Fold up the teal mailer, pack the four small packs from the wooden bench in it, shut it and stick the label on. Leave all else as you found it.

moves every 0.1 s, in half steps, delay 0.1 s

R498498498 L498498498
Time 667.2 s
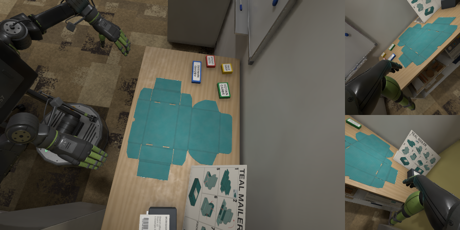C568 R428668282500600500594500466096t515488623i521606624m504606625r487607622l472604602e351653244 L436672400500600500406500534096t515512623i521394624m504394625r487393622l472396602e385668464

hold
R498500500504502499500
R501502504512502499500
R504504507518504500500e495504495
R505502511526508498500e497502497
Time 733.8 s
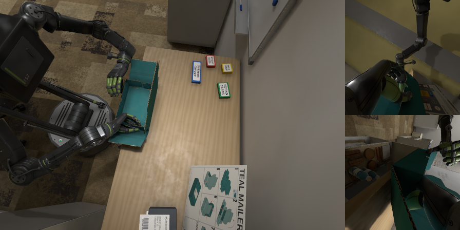C568 R461712319586550490502518598000t515540624i521553626m505551624r489548620l472549609e357698266 L437701359509565424541567562055t516488624i521418625m504418625r487418621l472416609e400706463

R503538495495498497500 L457504538506496490500t496503500i500497500m500497500r500497500l500497500
L460500552508494490500t500503500
L477492560510490492500t502502500m500498500
L498480584514488497500t502501500
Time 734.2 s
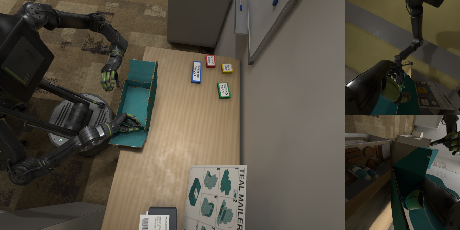C568 R461712319586550489502518598000t515540624i521553626m505551624r489548620l472549609e357698266 L430701368516568428543561567059t513490624i521416625m504416625r487415621l472413609e394704473

L517468607514486499500e461436584
L530466616515486501500e458430579
L540470616515486503500e460436562
L560478612514490507500e479452535
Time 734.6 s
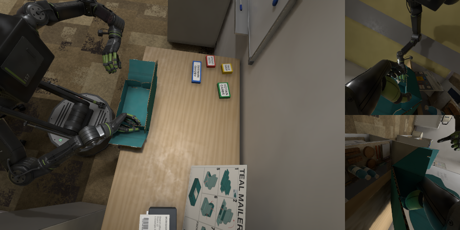C568 R461712319586550489502518598000t515540624i521553626m505551624r489548620l472549609e357698266 L434695393525574438535553577060t515490624i521416625m504416625r487415621l472413609e385691491

L574488604513496513500e504472509
L585494590512498516500e528488488
L589498570509498514500
L585514541506498511500
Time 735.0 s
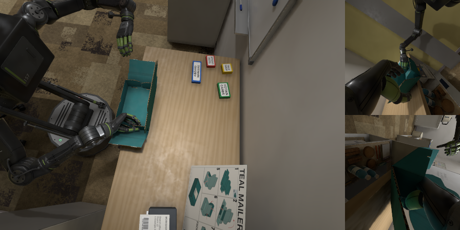C568 R461712319586550489502518598000t515540624i521553626m505551624r489548620l472549609e357698266 L451692417520582446527549583060t515490624i521416625m504416625r487415621l472413609e388684492

L580530517504500509500
L572540502502500508500
L561540497501500506500
L536526496503500503500
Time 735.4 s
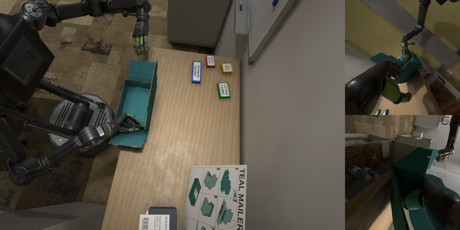C568 R461712319586550489502518598000t515540624i521553626m505551624r489548620l472549609e357698266 L466700420515583447524549584060t515490624i521416625m504416625r487415621l472413609e399687481

L513510495
hold
hold
hold
hold
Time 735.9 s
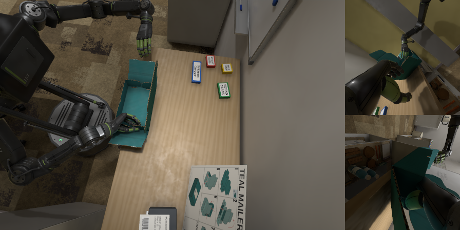C568 R461712319586550489502518598000t515540624i521553626m505551624r489548620l472549609e357698266 L467701420515584448524548584060t515490624i521416625m504416625r487415621l472413609e400687480

L500516480498500500500
L497530460496500501500
L495528450494500501500
L495514450494500501500
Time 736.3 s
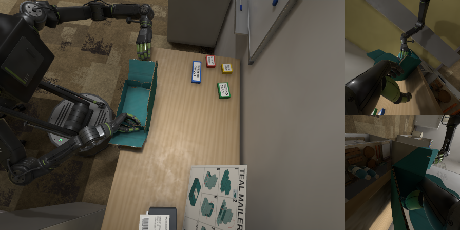C568 R461712319586550489502518598000t515540624i521553626m505551624r489548620l472549609e357698266 L466705413514582445524551583060t515490624i521416625m504416625r487415621l472413609e399691478

L495498452494502501500e504506489
L497484451494502501500
L497478451494502501500
L496478454
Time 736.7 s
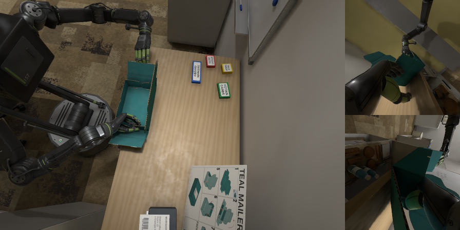C568 R461712319586550489502518598000t515540624i521553626m505551624r489548620l472549609e357698266 L465704404513580442524554580060t515490624i521416625m504416625r487415621l472413609e401692476

L496478454498500500500
L497480451
L497488451
L497494449i500501500r500501500l500501500
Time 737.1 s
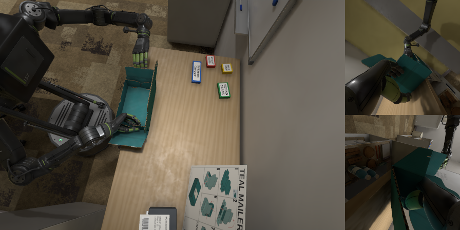C568 R461712319586550489502518598000t515540624i521553626m505551624r489548620l472549609e357698266 L464699394513579441524555580060t515490624i521416625m504416625r487415621l472413609e403692473

L495498448
L494500446t501499500l500501500e511502483
L497504447m500501501
L497510447502500500500i500497501m500500501r500501500l500501500
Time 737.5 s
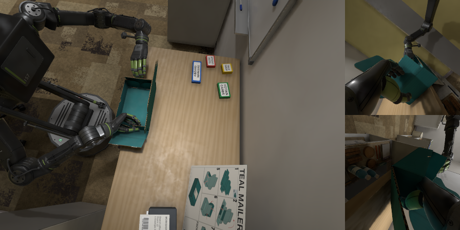C568 R461712319586550489502518598000t515540624i521553626m505551624r489548620l472549609e357698266 L463698383513579441524556580056t515490624i521422624m504416625r487416621l473414609e406693467

L495522448512498497500t500499500i500494501m500501500
L494534452523494495500i500499501r500503500l500503500
L500536461539488483500t500492500i500504500m500503499
L511532475549482471500t501482498i500511499m500505499r500505500l500505500
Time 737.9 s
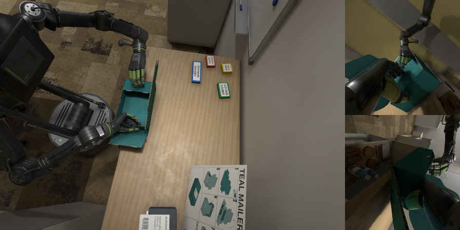C568 R461712319586550490502518598000t515540624i521553626m505551624r489548620l472549609e357698266 L461703374517586451523545586056t515489624i521418626m504417625r487418621l473416609e408693464

L516524488537482465500t502470494i500518497m500509499
L515520493523488466500t501478495i500514498m500506499r500506500l500505500
L513520493516492470500t500480496i500514498m500507500r500508500l500508500
L513522493512492473500t500481496i500512498m500506500r500509500l500508500
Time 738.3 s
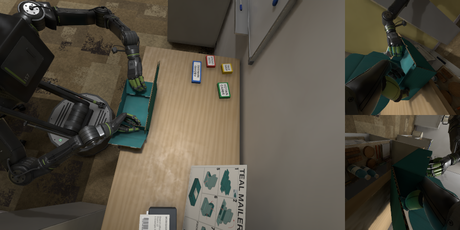C568 R461712319586549489502518598000t515540624i521553626m505551624r489547620l472549609e357698266 L465707374544587477520516597034t516476623i521429624m504425624r487424621l473422609e410688465

L514524497511492475500t501481496i499512498m500506500r500507500l500507500
L514526499507494478500t503480495i499512498m500506499r500506500l500505500
L514526499506494480500t504480494i499512498m500505499r500505500l500505500
L514526499506494482500t504480494i500511498m500505499r500505500l500505500
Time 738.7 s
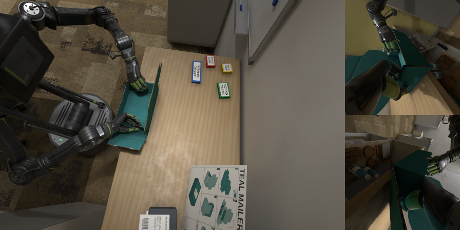C568 R461712319586549489503518598000t515540624i521553627m505550624r489547619l472549609e357698266 L468711375562577487516504599014t514466622i520440623m504434624r487434621l473432609e408689467

L514524497504496483500t504480493i500510497m500505499r500504500l500505500
L514522497501498485500t504481493i500509497m500505499r500504500l500504500e493508506
L512520497502498489500t504480492i500510497m500505499r500504500l500504500
L512518497502498491500t504480492i499511497m500504500
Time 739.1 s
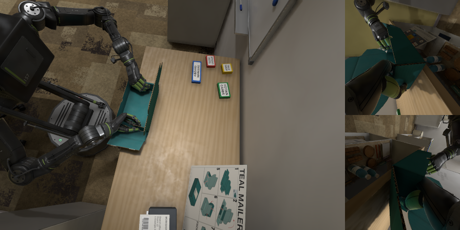C568 R461712319586549488503518598000t515540624i521553627m505550623r489547619l472549609e357698266 L470713376571570489514501599005t515461621i521443623m504440622r487439621l473437609e407690468

L514518499501498496500t504479491i499514495m500504499r500503500l500503500
L515518501502498498500t505477490i499515494m500505499r501505498l500503500
Lt505476489i499516493m500506498r501506498
L515518503t506475489i499517493m501507498
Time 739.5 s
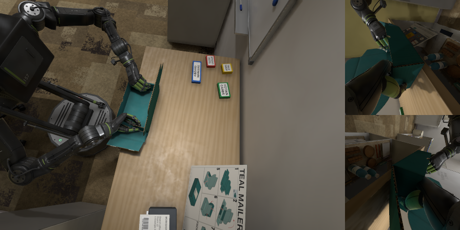C568 R461712319586549488503518598000t516540624i521553627m505550623r489547619l472549609e358699267 L470713376574566490513501599004t514461621i520443624m504441623r488440622l473441609e406691469

Lt506474488l500502499
Lt506473487i500518493m501507497l500503499
L513518503502498502500
Lt507471486i500519492r500506497l500501500
Lt508470485m500508496l501501500
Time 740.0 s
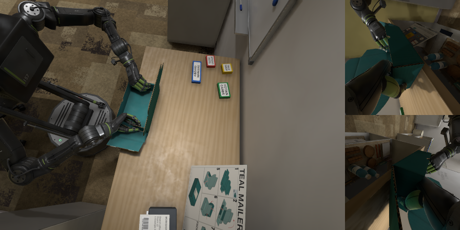C568 R461712318586550488504518598000t516540624i521553627m505550623r489547619l472549609e358699267 L470713375574566490513500599004t514461621i518443624m505441623r488440622l472442609e406691469

hold
Lt509470484i504520491l502502500
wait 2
L515514505
L515510505
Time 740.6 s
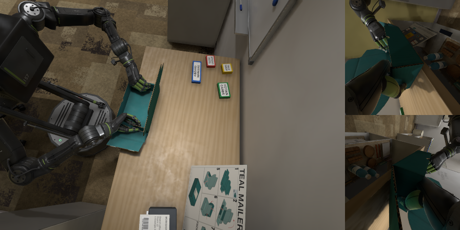C568 R461712319586549488504518598000t516540624i521553627m505550623r489547619l472549609e358699267 L470713375574566490513500599004t513461621i516443624m504442623r487441621l472442610e406691469

hold
hold
Lt509471485m500509496r501505498l501501499
hold
hold
L513508505
L513506505
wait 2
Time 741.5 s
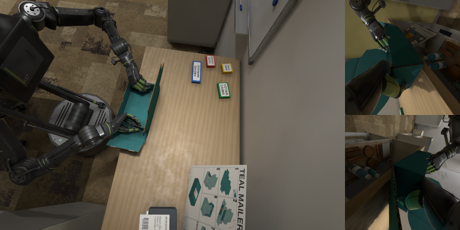C568 R461712319586550488504518598000t516540624i521553627m505550623r489547619l472549609e358699267 L471713375574567490514500599004t514461622i517443624m504442623r487441621l472442609e407691469

L513506505
hold
Lt509471486m501509495l500501500
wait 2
L513516505
L513528505t509472486i503521491m500510494
L513542505
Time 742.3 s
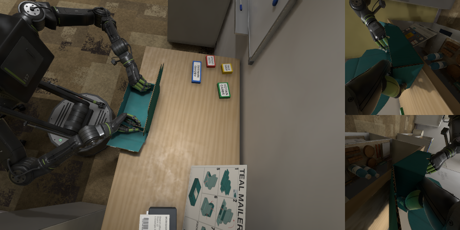C568 R461712318586549487504518598000t516540624i521553627m505550623r489547619l472549609e358699267 L471713375575566490514500599003t513461622i517444624m504442623r487441621l471442609e406691469

L513554505t507468483i502519492m501506498l502501500
L511562506
L511564506t505475488i501514494m501504499r501503499l502501500
L511556506504498507500t505491497i501505498m500502499r500501500l500502499
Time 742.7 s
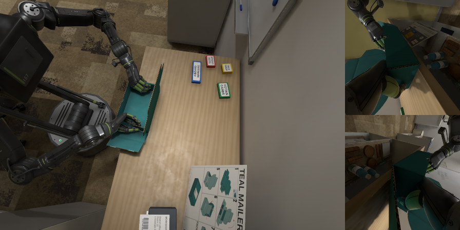C568 R461712319586549487504518598000t516540624i521553627m505550623r489547619l472549609e358699267 L471715375576564489513501599003t510461621i519444624m504442623r487441621l471441610e405693469

Lt504501500i501500500m499500499r500499500l499501499
hold
hold
Lt502497500i499501500
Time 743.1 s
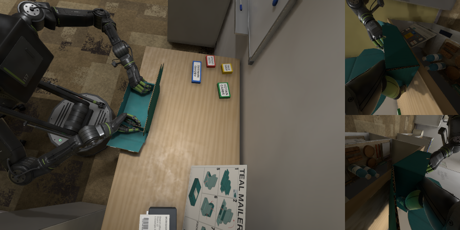C568 R461712318586549488504518598000t516540624i521553627m505550623r489547619l472549609e358699267 L471717375573568490513501599008t511465622i519443624m503442622r487440621l470442609e406693468

Lt504500501i501498500m501495503r500503501l503500500
Lt504492499i501503499m501497502
Lt504484495i501507498m501500501
Rt504532484i498479491m500495497 Lt503483494i500508497m500503499r500503499
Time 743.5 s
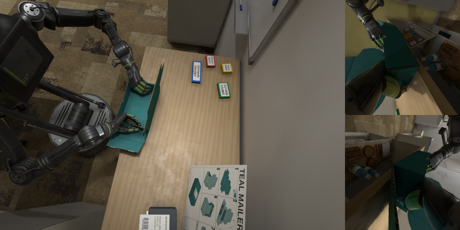C568 R461712318586549487504518598000t516540624i521553627m505550623r489547619l472549609e358699267 L471717375572569491512501599009t514465623i520443624m504439624r487442622l472441609e406692468

R503532495497494507500t501512496i499493498m500498499 Lt503485495i500506498r500504499
R505526495499494515500t500499500i500501500m500501500r500501500l500501500 Lt503489497i500504499m500501500r500503499l500501500
R507518496502494518500t501497500i501503500m500503500r500504500l500504500 Lt502492498i500502500m500499501
R509506496502494520500t502497499i501508501m500506500r500506501l500505500 Lt502494499i500501500m500498501
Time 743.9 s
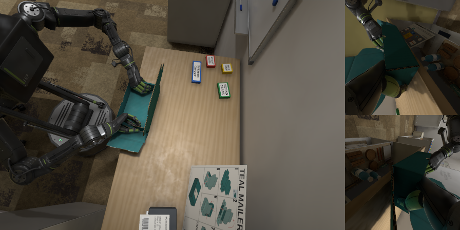C568 R461714318582557488501518598001t514536625i521554627m505550623r489547619l472549609e359697267 L471717375572569491512500599007t514464623i520444624m504441624r487442622l473442609e406692467

R510492498502494518500t501490499i500518499m500513501r500516502l499516500 Lt502496499i501500500
R506482501503496514500t500496499i500513498m500506501r499509502l500510500 Lt502498499i501499500r501502499
R493476504502498508500t500487500i500515498m500514502r499517501l500517500 Lt502498500m500499501
R475470508t500485500i500515499m499517501r499518501l500515501 Lt501499500i500499501m500498501
